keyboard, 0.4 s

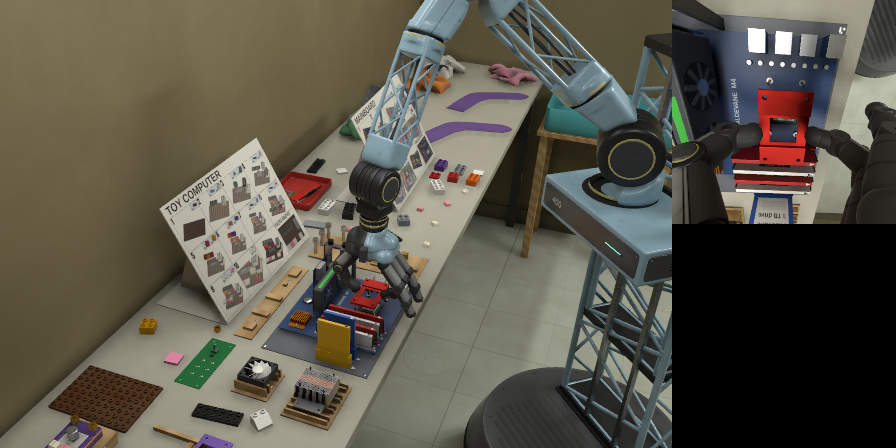R 91 966 1358, 0 100 0, 93 0 -38, 47, tips 0 -36 159, 30 103 172, 0 34 161, -30 104 172. Camera 1015, 1 50 87, 100 -1 0

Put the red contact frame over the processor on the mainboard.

> f6 x15
